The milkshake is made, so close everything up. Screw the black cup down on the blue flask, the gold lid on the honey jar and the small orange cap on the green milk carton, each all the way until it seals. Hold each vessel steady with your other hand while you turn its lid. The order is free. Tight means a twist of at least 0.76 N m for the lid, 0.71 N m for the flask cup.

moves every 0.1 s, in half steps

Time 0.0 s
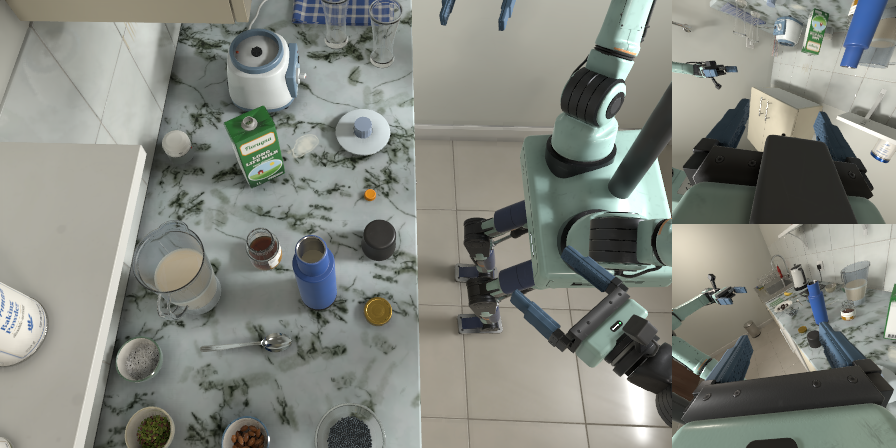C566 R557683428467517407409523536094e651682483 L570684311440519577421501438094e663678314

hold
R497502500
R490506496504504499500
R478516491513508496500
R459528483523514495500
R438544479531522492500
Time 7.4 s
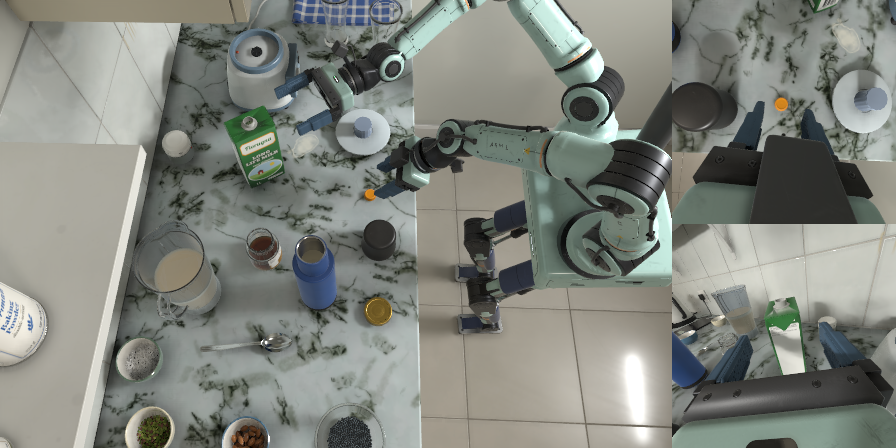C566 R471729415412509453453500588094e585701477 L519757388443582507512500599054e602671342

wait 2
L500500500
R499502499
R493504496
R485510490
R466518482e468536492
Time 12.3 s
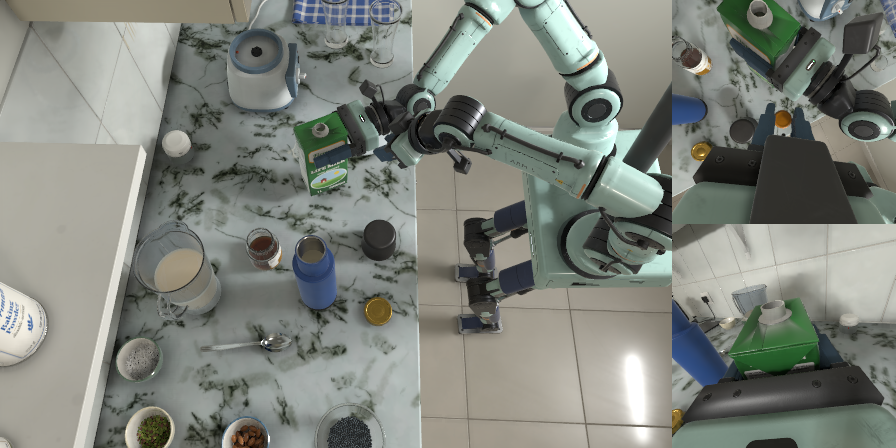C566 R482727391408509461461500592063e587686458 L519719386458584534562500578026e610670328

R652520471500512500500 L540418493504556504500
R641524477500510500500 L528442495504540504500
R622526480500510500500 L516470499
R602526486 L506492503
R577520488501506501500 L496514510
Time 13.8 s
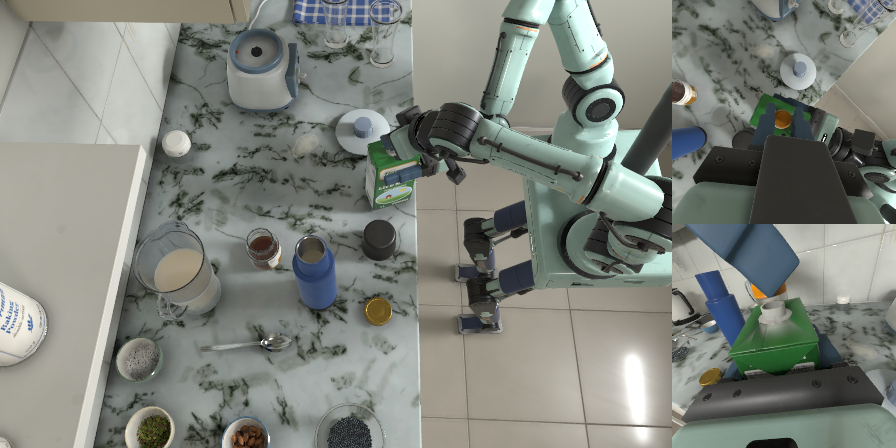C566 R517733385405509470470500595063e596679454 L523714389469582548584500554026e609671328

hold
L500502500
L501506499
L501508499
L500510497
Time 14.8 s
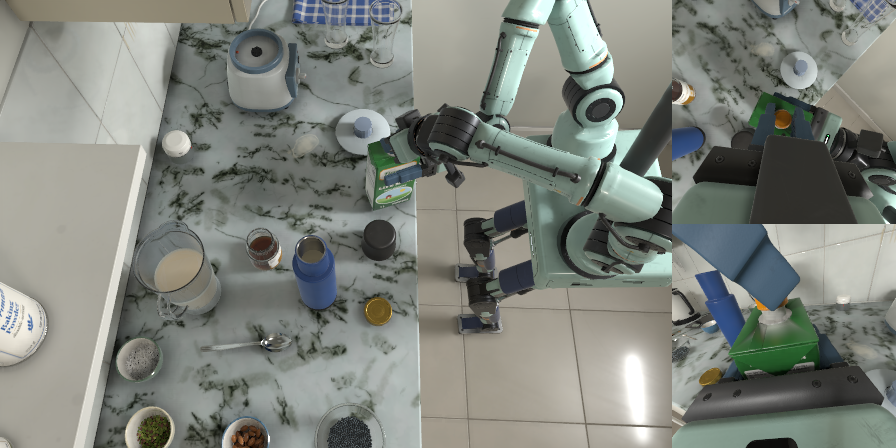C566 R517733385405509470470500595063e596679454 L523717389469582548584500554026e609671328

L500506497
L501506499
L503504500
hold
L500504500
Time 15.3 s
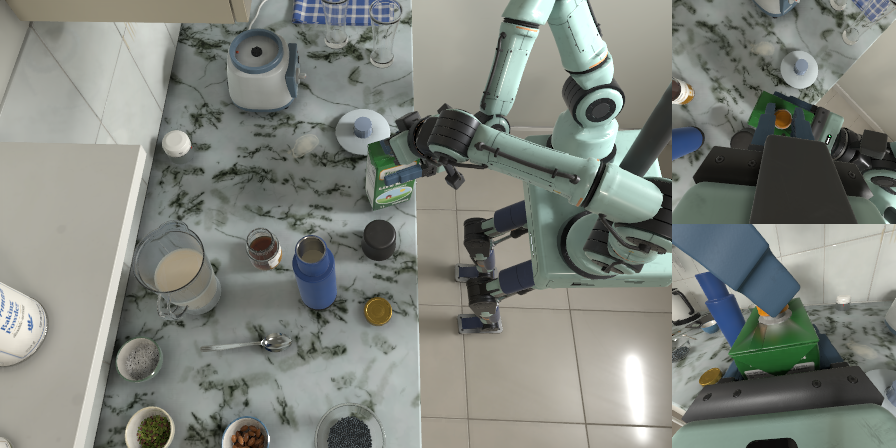C566 R517733385405509470470500595063e596679454 L523718389469582548584500554026e609671328

hold
hold
hold
L500502500
hold
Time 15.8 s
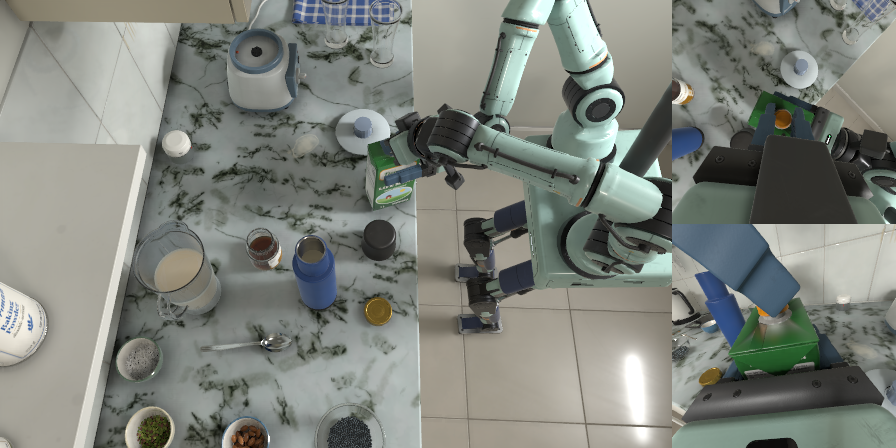C566 R517734385405509470470500595063e595679454 L523718389469582548584500554026e609671328

hold
L500502500500500500520
hold
hold
hold
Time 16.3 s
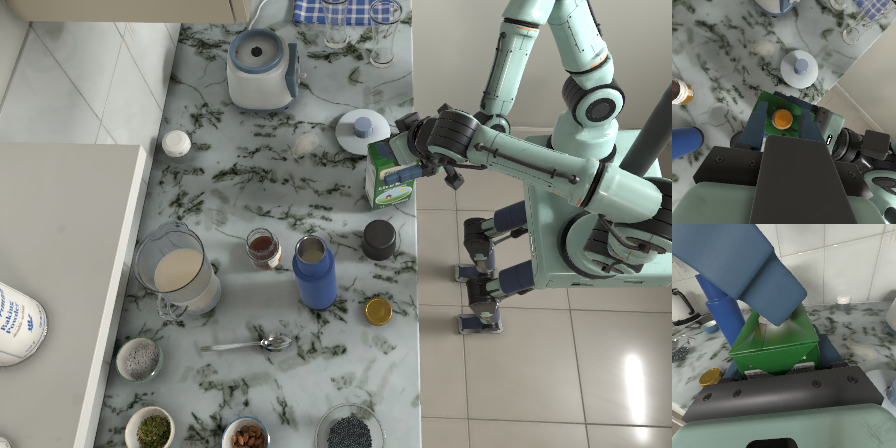C566 R517733385405508470470500595063e596679454 L523719389469582548584500554046e609671328

L500500500500494494500
L500500500499482484500
L501500499497456467500
L503500497494424448500
L503500497492396433500
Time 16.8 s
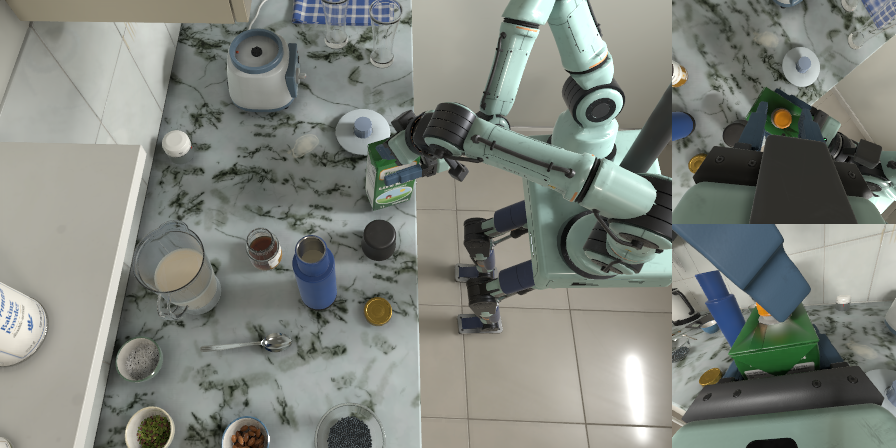C566 R517733385405509470470500595063e596679454 L523719389472586543573490567046e607671330

L503500494489378428500
L503500494488366432500
L503500494489360439500
L503500497493354449500
L503502497495352457500
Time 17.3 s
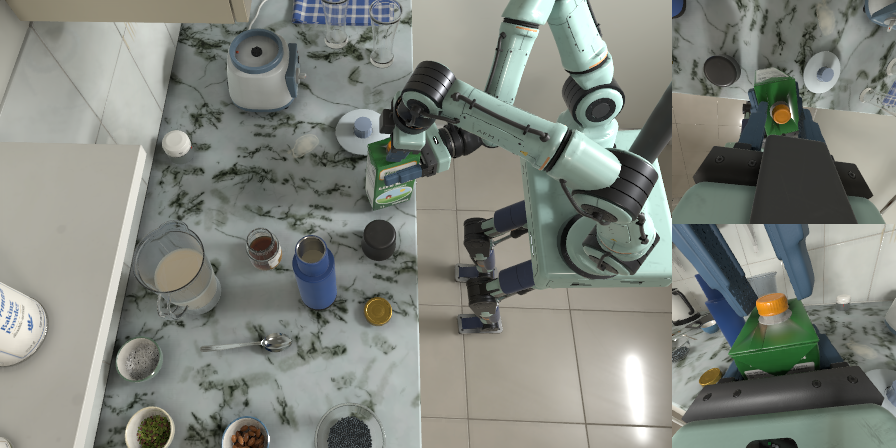C566 R517733385405509470470500595063e596679454 L524719388487597519493480598046e597674342

L501504499495346463500e477510557
L501506499494340467500
L501504499492340472500
L503504500489344477500
L501502499489362483500
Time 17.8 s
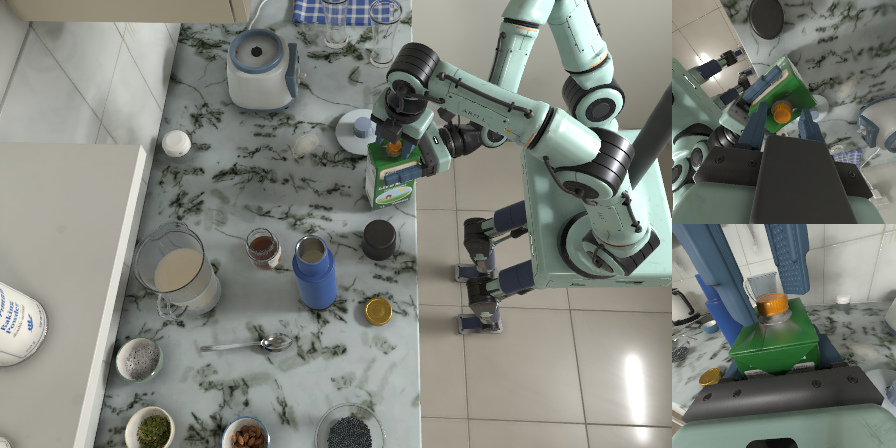C566 R517733385405509470470500595063e595679454 L524719387495600507416492554046e593676352

L503502500489390488500
L500502500493424493500
L500502500496456496500
L500500500499480499460
L500500500500492500460
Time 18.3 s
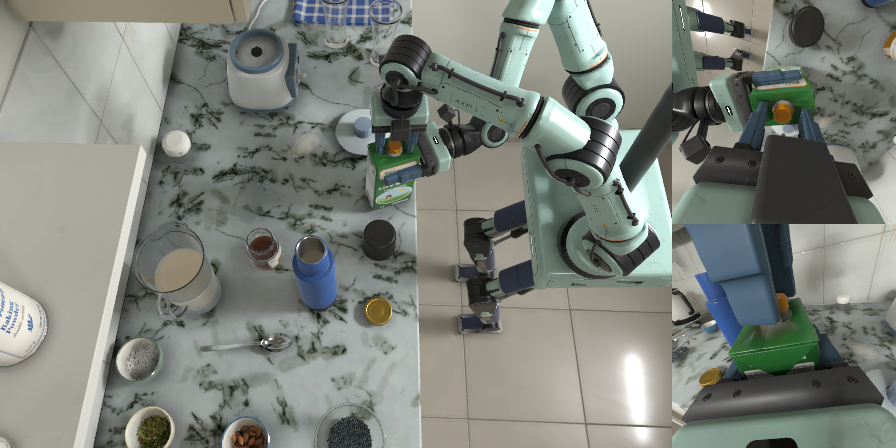C566 R517733385405509470470500595063e595679454 L524720387500600500400500497046e591677357

L500500500500498500460
L500500500500500500490
L500500500500500500490
L500500500500500500490
hold
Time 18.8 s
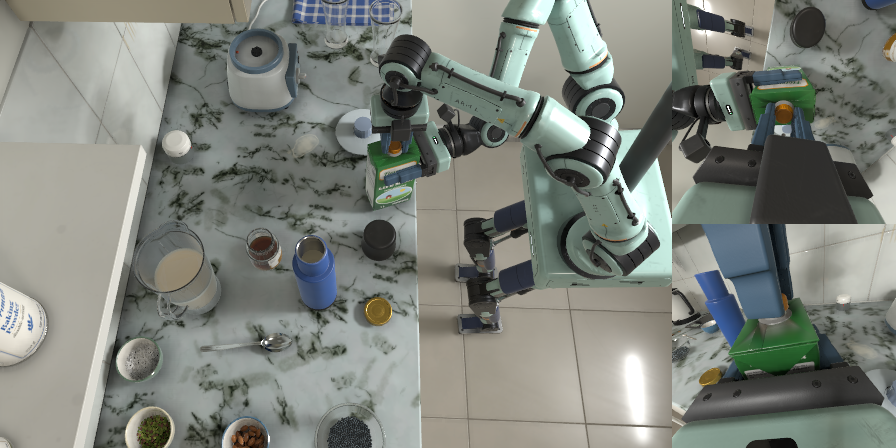C566 R517733385405509470470500595063e596679454 L524720387500600500400500495026e591677357

hold
hold
hold
L500500500500514500500
L500502500499540501500
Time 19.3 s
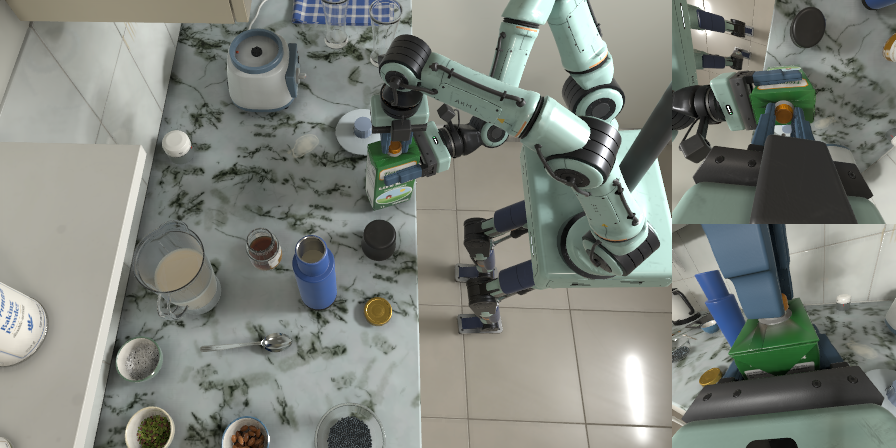C566 R517733385405509470470500595063e596679454 L524720387500600500400500496026e591677357

L500504500499574501500
L500506500500602500500
L500508500500622500500
L500506500500632500500
L500504500500636500500
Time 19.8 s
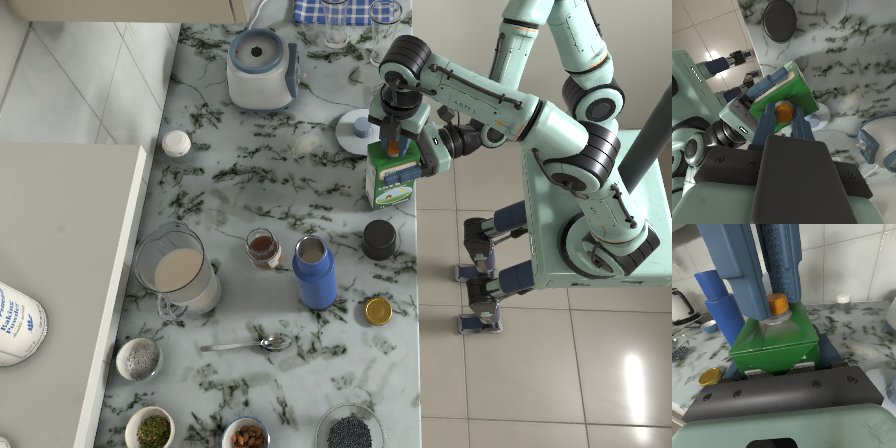C566 R517734385405509470470500595063e595679454 L524720387500600500415500553026e590678355

L500502500500638500500
L500502500500638500500
L500502500501640501500
L500504500501640501500
L500504500500640500500
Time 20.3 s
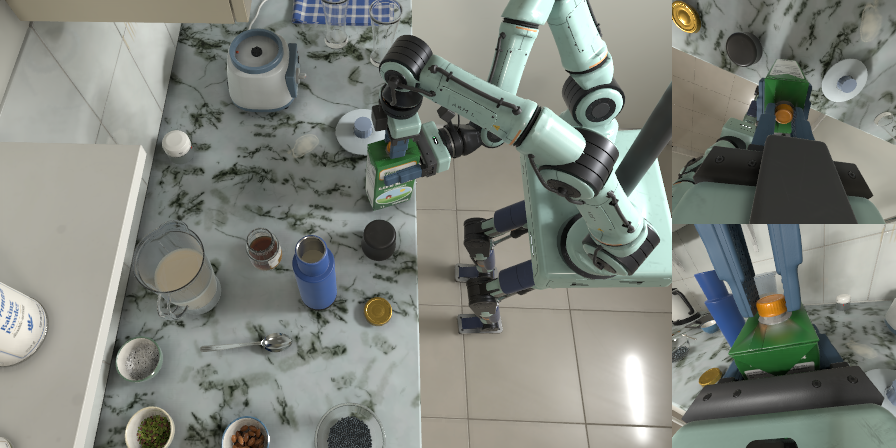C566 R517733385405509470470500595063e595679454 L524720387500600500487500599026e589678353

L499502501500640500500
L499502501500640500500
L499502501500640500500
L500502500500640500500
L500502500500640500500
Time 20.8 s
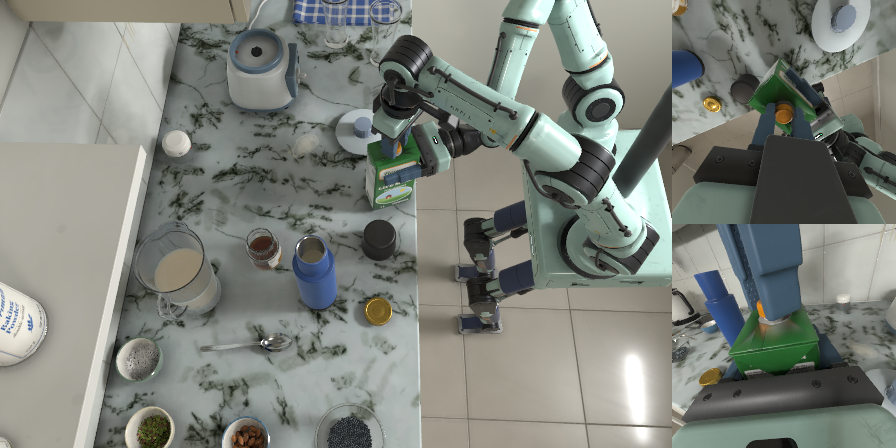C566 R517733385405509470470500595063e596679454 L524720387500600500569500572026e587679351

L501502501500640500500
L501502501500640500500
L500502503500638500500
L500502503500638500500
L499502501500638500500
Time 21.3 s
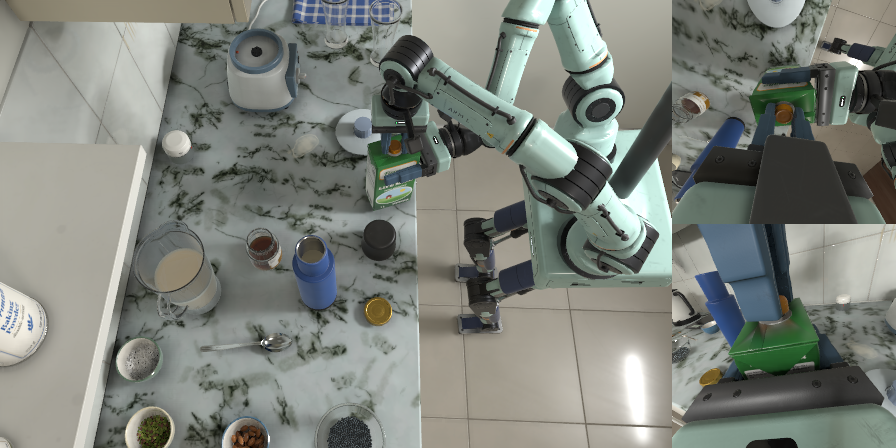C566 R517733385405508470470500595063e595679454 L524720387500600500600500492026e586680349

L500502500500640500500
L500504500500636500500
L501504501500630500500
L501504501500618500500
L501502501500604500500
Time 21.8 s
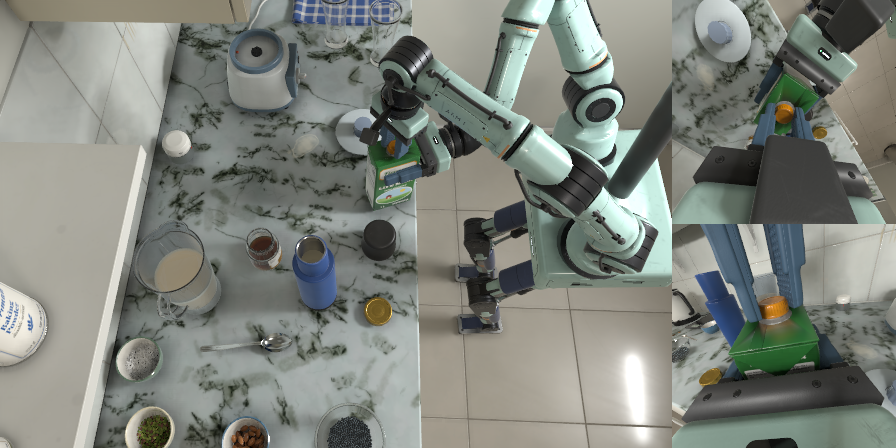C566 R517733385405508470470500595063e595679454 L524720387500600500560500420026e584681347

L501502501500590500500
L501504501500578500500
L500504500500566500500
L500504500500556500500
L500504500500548500500
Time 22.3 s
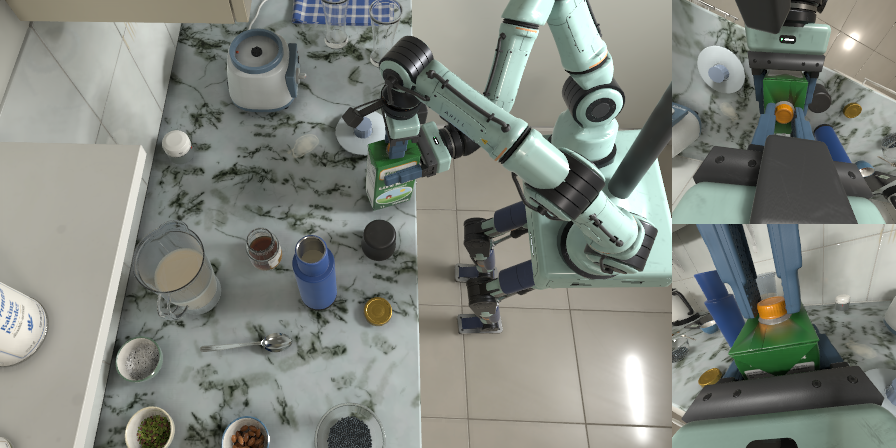C566 R517734385405508470470500595063e595679454 L524721387500600500514500401026e584682346

L501504501500540500500
L501504501500530500500
hold
L500504500
hold
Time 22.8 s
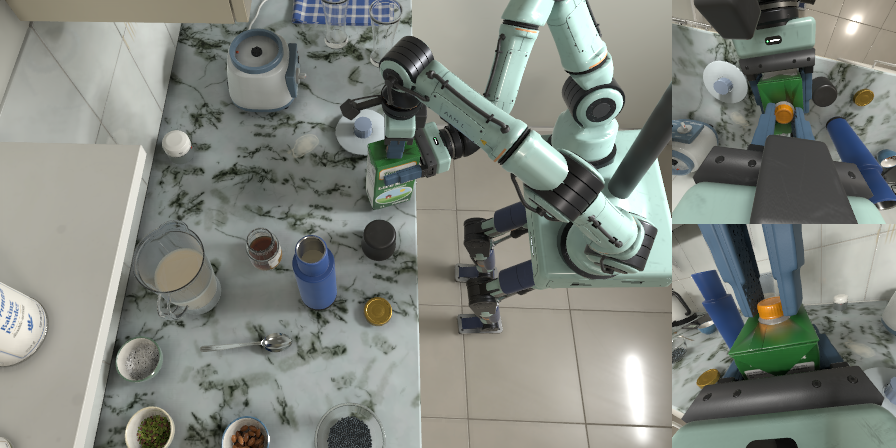C566 R517734385404509472472500596063e595679454 L524721387500600500497500400026e583682345

hold
hold
L501504501500504500524
hold
R501496499
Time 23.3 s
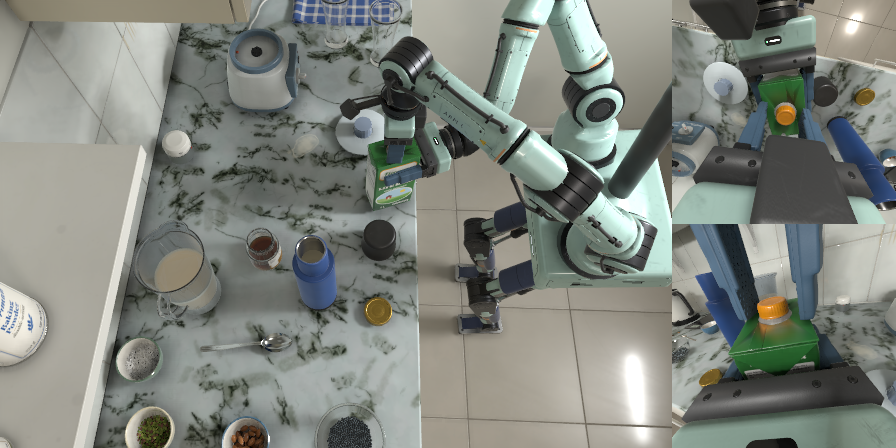C566 R517733385405508470470500595063e595679454 L524721387500600500495500400050e583682345

hold
L500496500500496500500
L500490500500488500500
L499482499500470500500
L500472497501448501500
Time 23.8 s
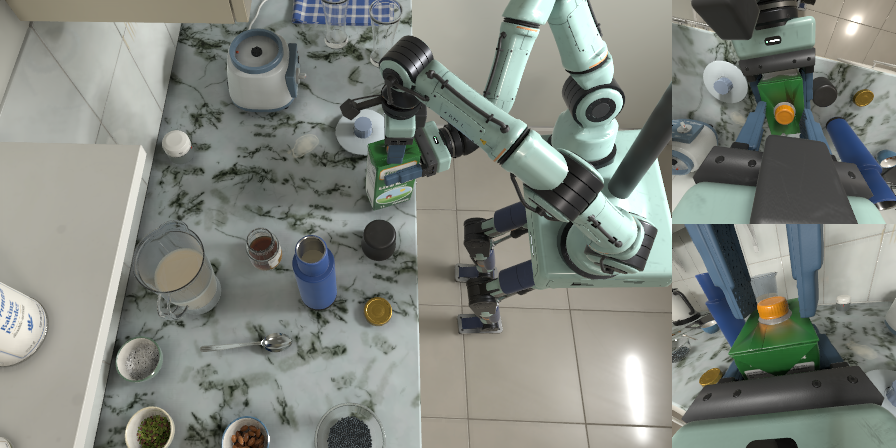C566 R517733385405508470470500595063e596679454 L524720387500600500500500400050e583682346

L500470494503422503540
L500472486504398507540
L502488479508380512540
L501510469512370519511
L501534460518366524500
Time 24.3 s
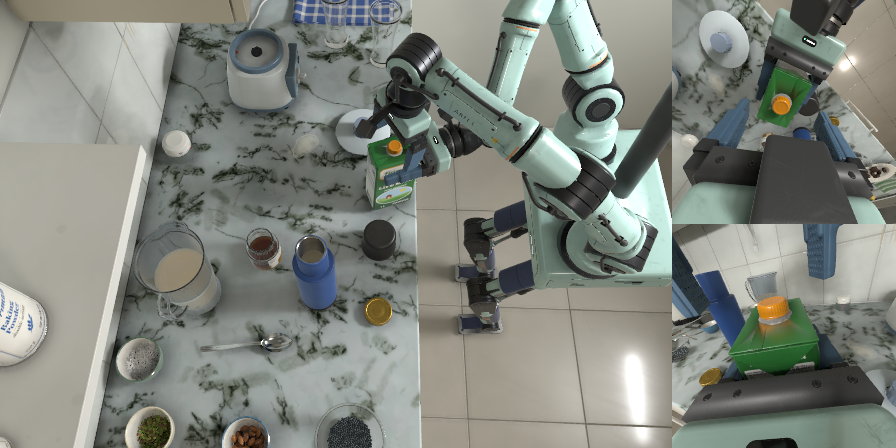C566 R517733385405509470470500595063e596679454 L524717385494600501558505418094e587679344

L501552452522364529500
L501564446529364530500
L503570442535360531500
L503572442543362531500
L503572442550364530500
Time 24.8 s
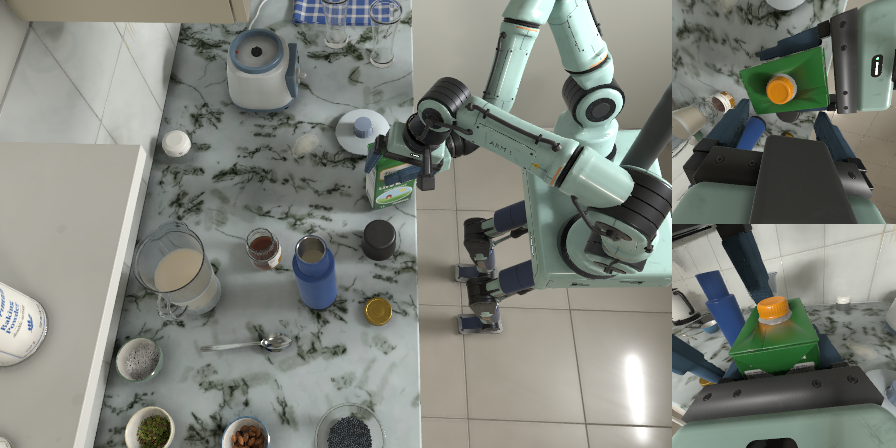C566 R517733385405509470470500595063e596679454 L524728375472596504596528494094e603672332

L503572445554370528500
L504570446560374528500
R494496500 L503568448564378527500
R483494502 L503566448570382527500
R465488503500498500500 L504562452570392524500
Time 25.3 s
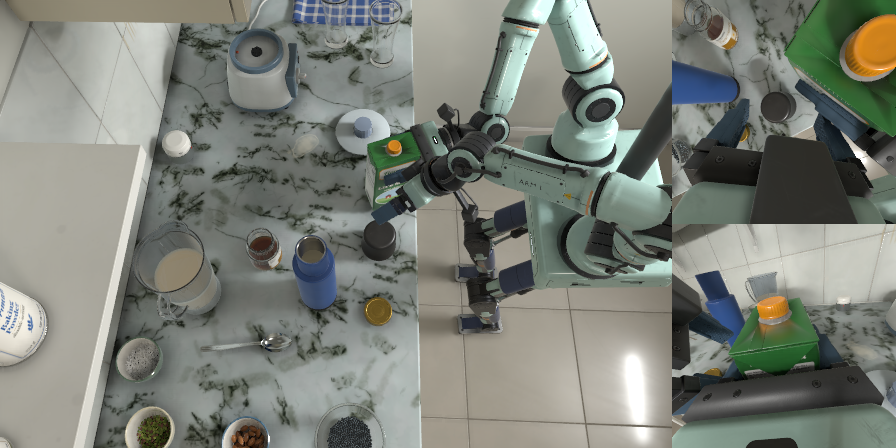C566 R517733385405509470469500595063e596679454 L524741365450586506560529574094e615670324

R443482507500496500500 L504556458566406520500
R415476512500494500500 L505544468556426516500
R385470518500492500500 L505532476542446512500
R358470525500490500500 L503520486528464509500
R341474533500488500500 L503512492
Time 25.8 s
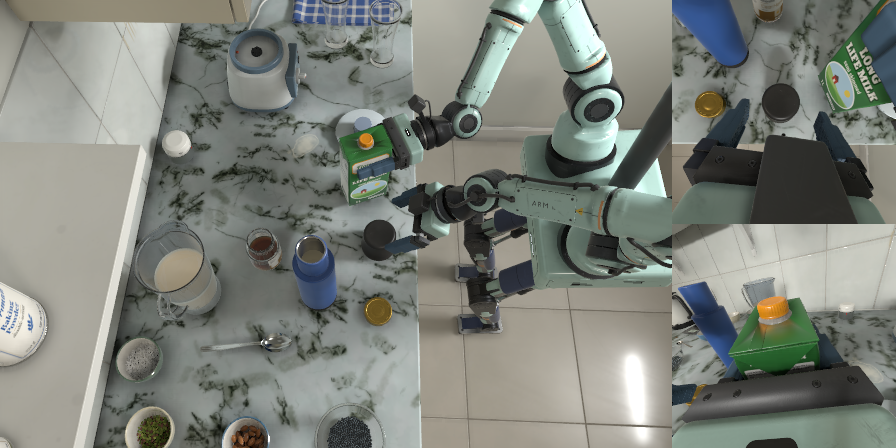C566 R501729387406508466466500594063e592682456 L524749358437578507515503599094e620670321

R333480540500488500500 L500506497
R336488545501488499500
R339492551501488499500
R343498555501488499500
R350506557500488500500
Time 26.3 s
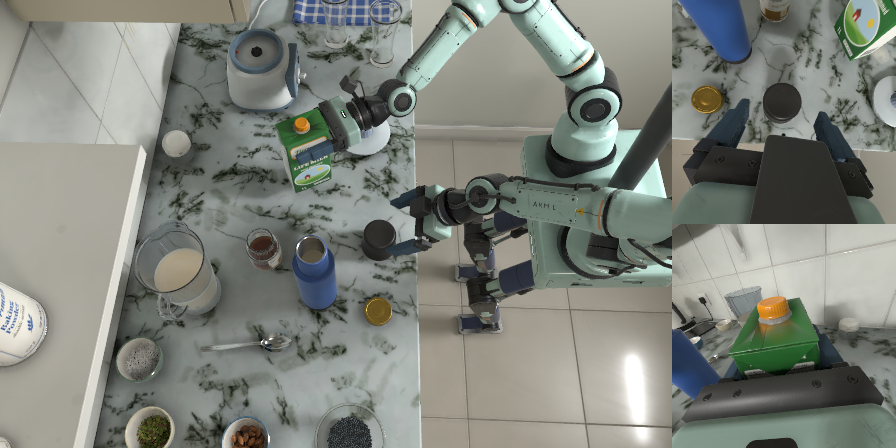C566 R470726394410509458458500591063e580694460 L524750358436577507511500599094e620670321

R360516553500490500500
R381526547
R407532533500496500500
R436534522
R460530507
